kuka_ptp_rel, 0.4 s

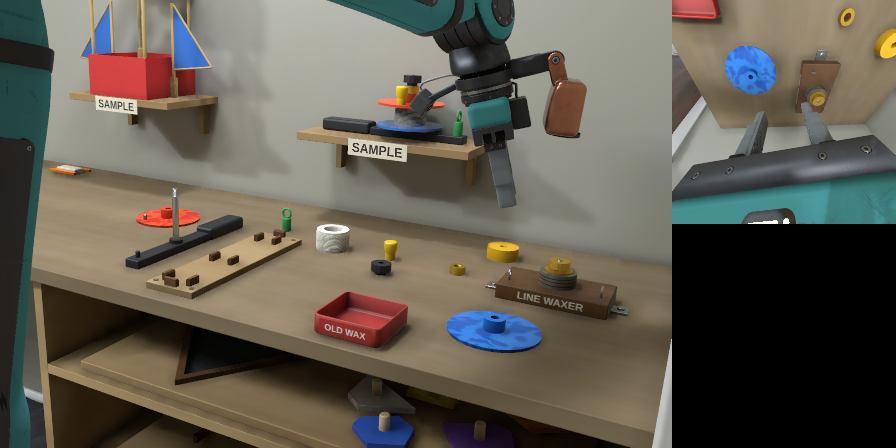R joints 0 4 97 -14 69 60, 736 -56 164, 16 -23 -96, 84 55 1, 48. Camera -42 -544 370, 67 69 -28, 72 -69 4

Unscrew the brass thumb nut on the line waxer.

PTP_REL {A1 3.84, A2 9.78, A3 -9.80, A4 9.73, A5 5.88, A6 13.56}
